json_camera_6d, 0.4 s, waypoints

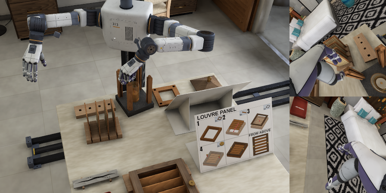R -507 -118 1547, -2 72 69, -21 67 -71, 96, tips 15 -12 123, 21 106 124, 4 106 125, -13 107 122, -28 104 102. L -87 -84 1677, -3 73 69, 90 -28 34, 29, tips 16 -25 124, 24 -69 125, 6 -69 125, -10 -40 66, -21 -39 59. Base. Camera 2125, 2 -72 -69
{"right": {"position": [-0.507, -0.118, 1.547], "rotation": [0.977, 0.157, -0.142, -0.212, 0.674, -0.708], "gripper": 0.096, "thumb": [0.015, -0.012, 0.123], "index": [0.021, 0.106, 0.124], "middle": [0.004, 0.106, 0.125], "ring": [-0.013, 0.107, 0.122], "little": [-0.028, 0.104, 0.102]}, "left": {"position": [-0.087, -0.084, 1.677], "rotation": [-0.439, -0.626, 0.644, 0.898, -0.283, 0.338], "gripper": 0.029, "thumb": [0.016, -0.025, 0.124], "index": [0.024, -0.069, 0.125], "middle": [0.006, -0.069, 0.125], "ring": [-0.010, -0.040, 0.066], "little": [-0.021, -0.039, 0.059]}, "base": [0.000, 0.000, 0.000]}

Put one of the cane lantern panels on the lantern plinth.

{"right": {"position": [-0.506, -0.117, 1.547], "rotation": [0.977, 0.157, -0.143, -0.212, 0.675, -0.707], "gripper": 0.096, "thumb": [0.015, -0.012, 0.123], "index": [0.021, 0.106, 0.124], "middle": [0.004, 0.106, 0.125], "ring": [-0.013, 0.107, 0.122], "little": [-0.028, 0.104, 0.102]}, "left": {"position": [-0.127, -0.043, 1.633], "rotation": [-0.341, -0.656, 0.673, 0.939, -0.204, 0.277], "gripper": 0.023, "thumb": [0.015, -0.027, 0.124], "index": [0.024, -0.066, 0.125], "middle": [0.006, -0.066, 0.125], "ring": [-0.010, -0.040, 0.065], "little": [-0.021, -0.039, 0.060]}, "base": [0.000, 0.000, 0.000]}
